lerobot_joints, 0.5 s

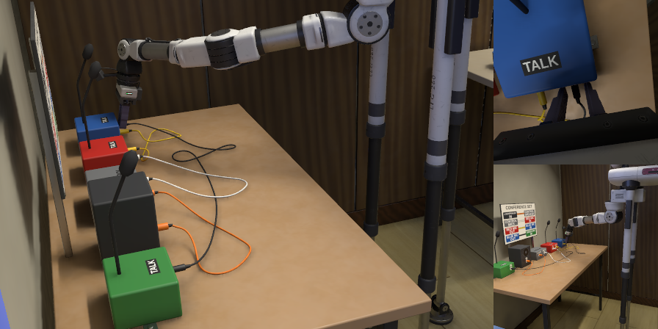R joints 17 80 88 44 -67 -78 -63, 828 -431 48, 26 2 -97, 0 -100 -2, 30. Torso joints 649. Base. Camera 983 1431 703, -25 -88 -41, -95 30 -5
{"j1.pos": 17.0, "j2.pos": 79.6, "j3.pos": 87.7, "j4.pos": 44.0, "j5.pos": -67.4, "j6.pos": -78.2, "j7.pos": -63.2, "grip.pos": 27, "t1.pos": 648.7, "forward.pos": 0.0, "left.pos": 0.0, "turn_left.pos": 0.0}

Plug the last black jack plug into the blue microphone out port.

{"j1.pos": 11.5, "j2.pos": 83.6, "j3.pos": 88.2, "j4.pos": 59.3, "j5.pos": -69.2, "j6.pos": -84.4, "j7.pos": -71.6, "grip.pos": 64, "t1.pos": 648.3, "forward.pos": 0.0, "left.pos": 0.0, "turn_left.pos": 0.0}
